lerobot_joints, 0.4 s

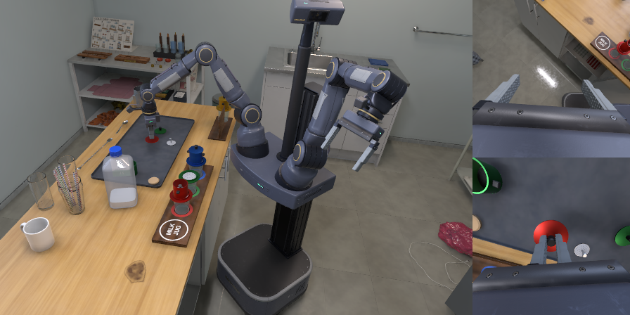R joints 17 27 -16 88 -13 56 -4, 446 -454 121, 0 -1 -100, -34 -94 1, 14. L joints 58 -22 3 81 19 88 -61, 274 457 470, 56 -4 -83, -8 -100 0, 110. Torso joints 577. Base. Camera 1010 888 992, -52 -63 -57, -80 60 6
{"right_j1.pos": 16.7, "right_j2.pos": 27.0, "right_j3.pos": -15.6, "right_j4.pos": 87.6, "right_j5.pos": -12.7, "right_j6.pos": 56.4, "right_j7.pos": -3.9, "right_grip.pos": 13, "left_j1.pos": 57.9, "left_j2.pos": -22.1, "left_j3.pos": 3.0, "left_j4.pos": 81.2, "left_j5.pos": 19.4, "left_j6.pos": 87.5, "left_j7.pos": -60.6, "left_grip.pos": 100, "t1.pos": 577.3, "forward.pos": 0.0, "left.pos": 0.0, "turn_left.pos": 0.0}

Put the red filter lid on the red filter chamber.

{"right_j1.pos": 3.9, "right_j2.pos": 25.1, "right_j3.pos": -14.1, "right_j4.pos": 92.5, "right_j5.pos": -15.8, "right_j6.pos": 58.5, "right_j7.pos": 9.3, "right_grip.pos": 10, "left_j1.pos": 57.8, "left_j2.pos": -22.1, "left_j3.pos": 2.9, "left_j4.pos": 81.2, "left_j5.pos": 19.5, "left_j6.pos": 87.6, "left_j7.pos": -60.6, "left_grip.pos": 100, "t1.pos": 577.3, "forward.pos": 0.0, "left.pos": 0.0, "turn_left.pos": 0.0}
